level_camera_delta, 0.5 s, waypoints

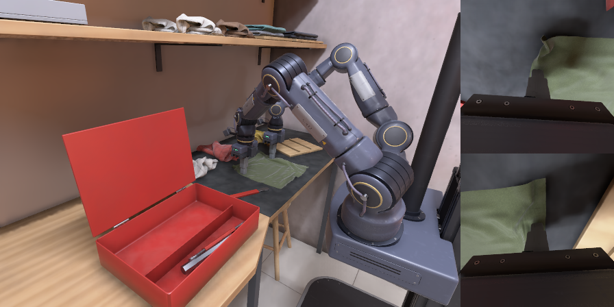R 204 457 1105, -1 100 0, 65 0 76, 0. L 65 456 940, -1 100 1, 65 0 76, 0. Base. Camera 471, 1 38 93, 100 -2 0

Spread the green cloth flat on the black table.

R504502505500500499501 L500502499499500499500 B500500500
